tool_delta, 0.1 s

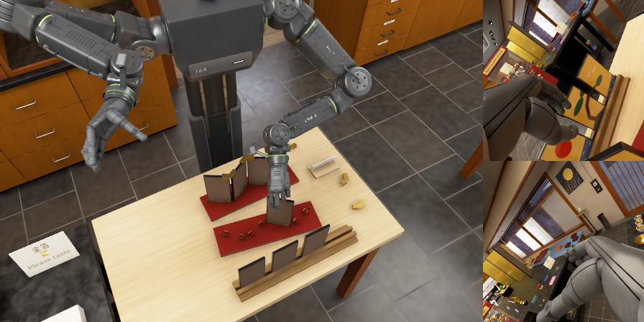R -248 543 435, 54 12 -83, -84 6 -54, 81, tips 13 -10 103, 18 89 104, 3 90 105, -11 90 102, -24 88 86. L 72 997 585, 14 95 -27, 13 25 96, 24, tips 13 -21 104, 20 -57 105, 5 -58 106, -9 -34 56, -18 -33 50. Base. Camera 2011, -3 80 60, 100 4 0

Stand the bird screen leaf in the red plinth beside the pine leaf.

R500500500500500500500 L516451504504510479501t500500500i500500500m500500500r500500500l500500499 B500500500
